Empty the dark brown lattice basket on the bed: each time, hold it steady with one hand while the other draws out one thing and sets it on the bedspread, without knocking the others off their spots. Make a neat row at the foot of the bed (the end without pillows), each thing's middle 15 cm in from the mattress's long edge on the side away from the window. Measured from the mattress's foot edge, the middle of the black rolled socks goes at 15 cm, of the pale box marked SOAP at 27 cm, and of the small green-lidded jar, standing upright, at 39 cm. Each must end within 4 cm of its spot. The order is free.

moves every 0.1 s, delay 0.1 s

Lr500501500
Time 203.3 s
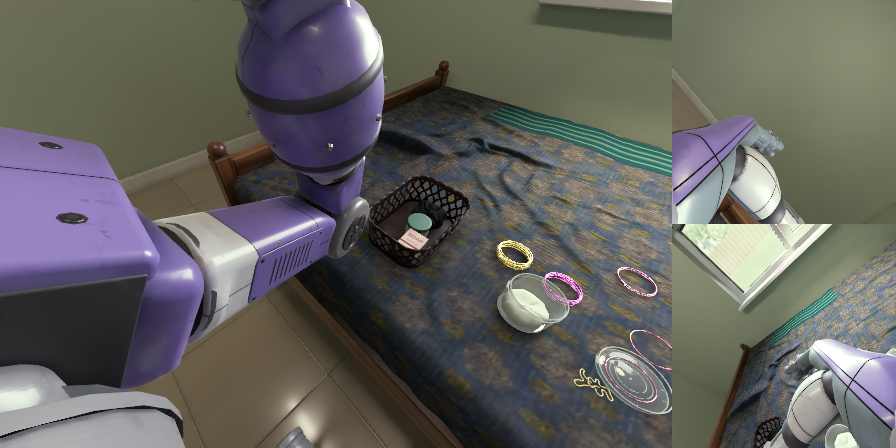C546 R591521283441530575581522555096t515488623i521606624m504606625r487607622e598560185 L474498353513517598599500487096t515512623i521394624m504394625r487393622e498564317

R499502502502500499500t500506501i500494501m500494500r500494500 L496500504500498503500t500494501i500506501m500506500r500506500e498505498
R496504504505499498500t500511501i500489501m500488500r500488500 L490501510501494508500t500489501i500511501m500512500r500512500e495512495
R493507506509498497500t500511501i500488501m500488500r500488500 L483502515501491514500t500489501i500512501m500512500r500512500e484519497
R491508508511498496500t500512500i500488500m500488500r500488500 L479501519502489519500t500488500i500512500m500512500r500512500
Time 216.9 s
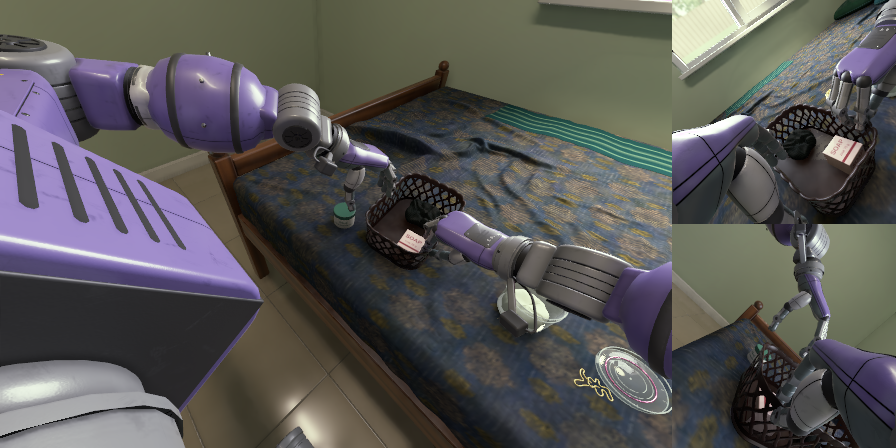C546 R546595328485587546439455565000t515536625i521550626m504552624r488555622e592528231 L519584351512599501412512453068t515495625i521412626m504412626r488411622e418524324

L525500491488486502500
L525501490488487502500
L525500491489488502500
L524500491490489503500
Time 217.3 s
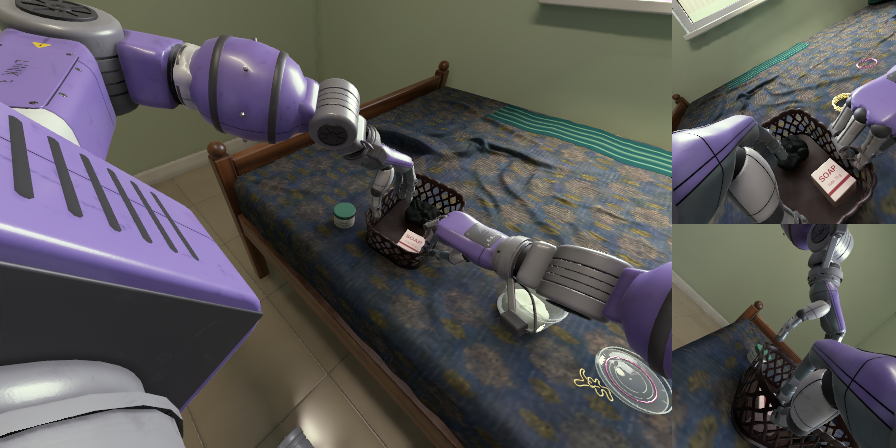C546 R546596328485587546439455565000t515536625i521550626m504552624r488555622e592528231 L529584346511598486423500437068t515495625i521412626m504412626r488411622e431519330

L524500491491491503500
Ri500497499r500496498 L523500491494494502500
L521500492496496501500
L513500495
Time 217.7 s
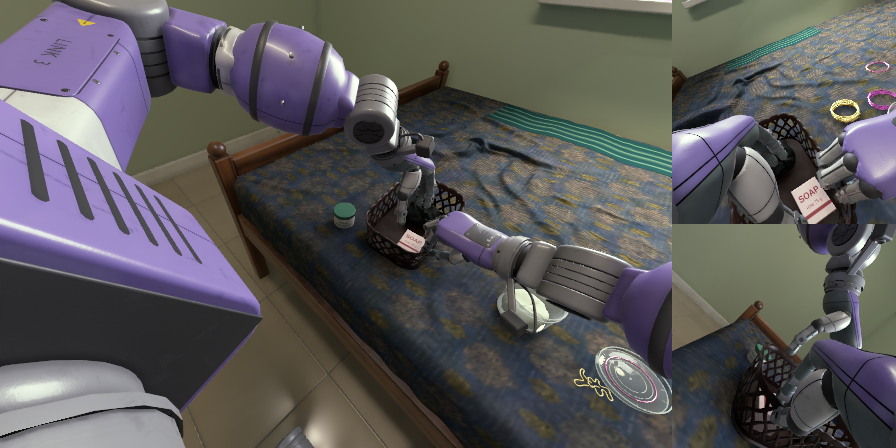C546 R546596328485587546439455565000t515536625i521550626m504552624r487555622e592528231 L539584342510597476431490429068t515495625i521412626m504412626r488411622e444514334

hold
hold
hold
L498509499500496498500
L497520498500492497500
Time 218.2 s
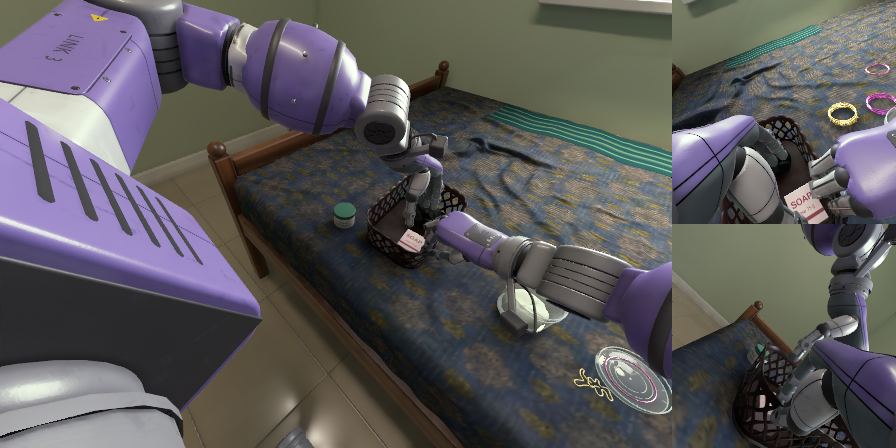C546 R546596328485587546439455565000t515536625i522551626m504552624r487554622e592528231 L542584342510596475431489428068t515495625i521412626m504412626r488411622e447513335

L498530496500492498500
L500534495500495499500
L502532494
L502527495
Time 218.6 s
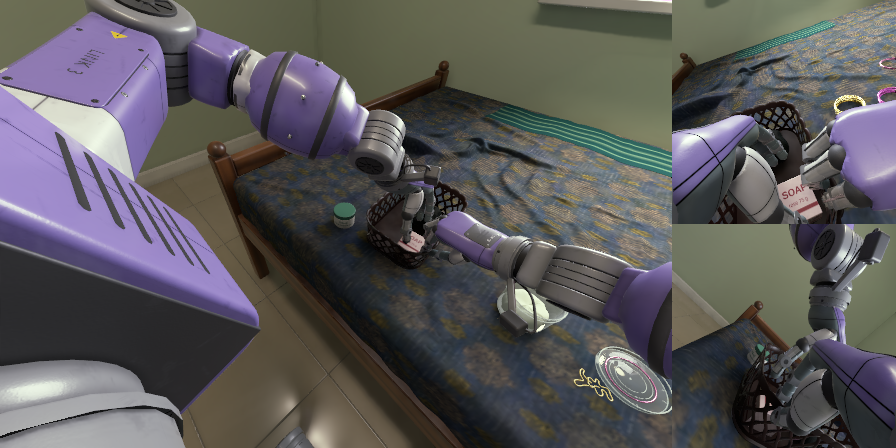C546 R546596328485587546439455565000t515536625i522551626m504552624r487554622e592528231 L541595340515596477438490422068t515495625i521411626m504412626r488411622e449518335

L502520497
L501514499
L501508499
hold
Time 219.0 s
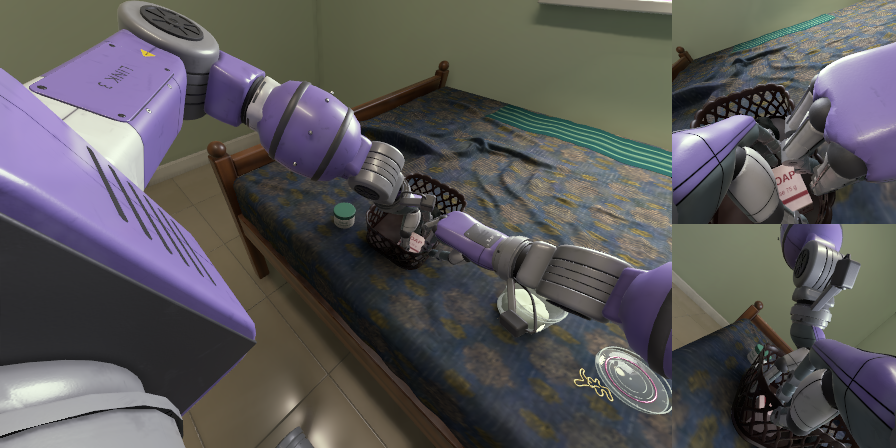C546 R546596328485587546439455565000t515536625i522551626m504552624r487555622e592528231 L542604339515596477439491422068t515494625i521411626m504412626r488411622e452521336

hold
Lt501501500
Rm500498499 Lt501499500i500501500m500503500r500503500
Lt501497500i500503500m500505500r500505500
hold
Lt500497500i500503500m500505500r500505500
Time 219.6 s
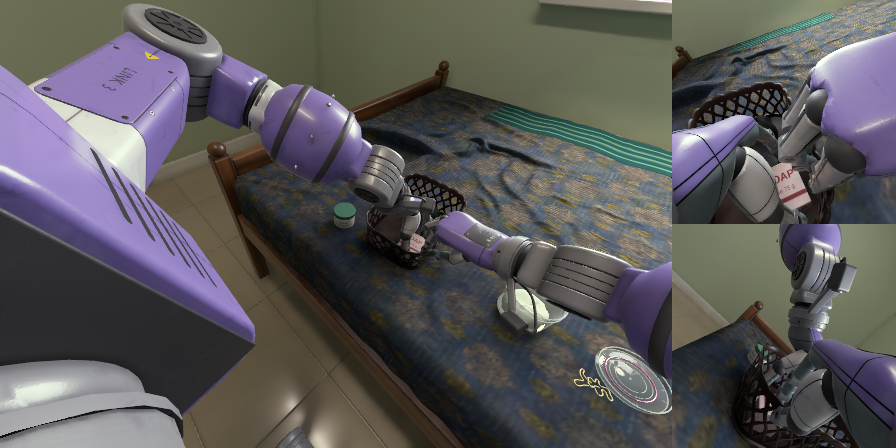C546 R546596328485587546439455565000t515536625i522551626m504552624r487555622e592528231 L542605339515596477439491422064t515493625i521412626m504414626r488414622e453522336

Lt500497500i500504500m500505500r500505500
Lt500497500m500505500r500505500
Lt500497500i500504500m500506500r500505500
Lt500497500i500504500m500506500r500505500
